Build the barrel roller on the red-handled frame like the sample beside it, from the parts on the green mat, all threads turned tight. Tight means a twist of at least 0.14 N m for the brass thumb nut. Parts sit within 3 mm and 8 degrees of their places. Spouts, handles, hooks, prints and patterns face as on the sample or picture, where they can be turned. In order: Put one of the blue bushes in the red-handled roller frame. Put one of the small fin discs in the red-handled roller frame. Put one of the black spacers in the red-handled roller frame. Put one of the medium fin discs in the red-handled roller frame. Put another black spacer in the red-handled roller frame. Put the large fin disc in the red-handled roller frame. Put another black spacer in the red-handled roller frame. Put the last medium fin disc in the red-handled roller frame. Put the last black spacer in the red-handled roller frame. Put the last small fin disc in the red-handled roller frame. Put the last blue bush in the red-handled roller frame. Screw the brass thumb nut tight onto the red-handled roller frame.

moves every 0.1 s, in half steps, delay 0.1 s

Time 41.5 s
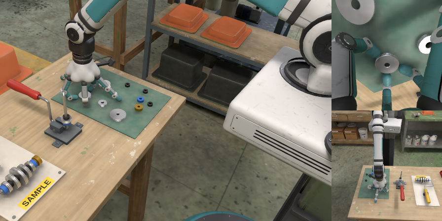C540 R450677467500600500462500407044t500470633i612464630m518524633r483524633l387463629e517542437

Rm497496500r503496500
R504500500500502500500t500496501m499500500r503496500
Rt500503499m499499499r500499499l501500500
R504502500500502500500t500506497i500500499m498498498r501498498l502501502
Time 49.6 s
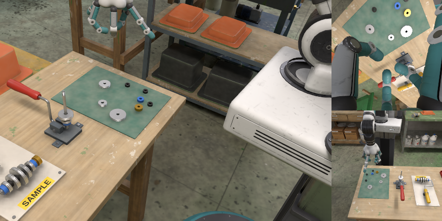C540 R475614471500600500454500411029t500477633i610464632m513518633r487518633l387464629e549496429

R543556568
R530578550502496499500
R519592531
R511600515503496501500
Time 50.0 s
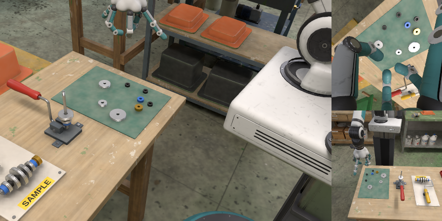C540 R483625486500600499457500410029t500477633i611464631m513518633r487518633l387464629e548500438

R507604506501496502500
R505604502500496500500
R503602501
R502592499501496502500
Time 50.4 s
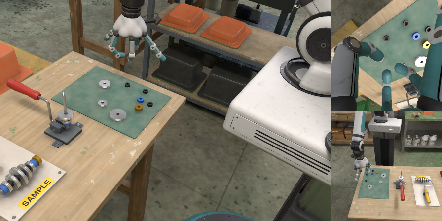C540 R485648488500600500459500409029t500477633i611464631m513518633r487518633l387464629e540512445

R502576499501496502500
R502556499
R502536499501498502500
R502518499
